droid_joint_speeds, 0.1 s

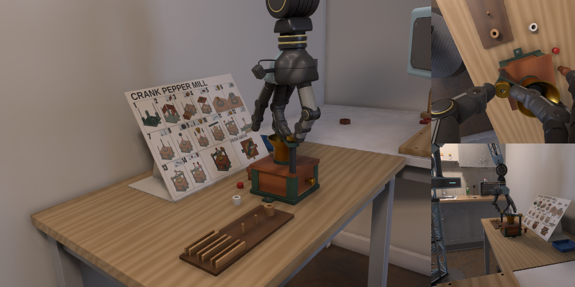R joints -35 39 -2 122 4 20 3, 508 305 997, -1 0 -100, 89 46 0, 20, tips 0 -23 175, 30 100 174, 0 20 177, -30 97 175. Torso joints 693. Base. Camera -302 478 1212, 96 0 -28, -2 -100 -6

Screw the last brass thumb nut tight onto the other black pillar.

[-0.48, 0.05, -0.54, -0.03, 0.79, 0.11, 1.45, 0.97, 0.000, 0.000, 0.000, 0.000, 0.000, 0.000, 0.000, 0.000, 0.000, 0.000, 0.000, 0.000, 0.000, 0.000, 0.000, 0.00]
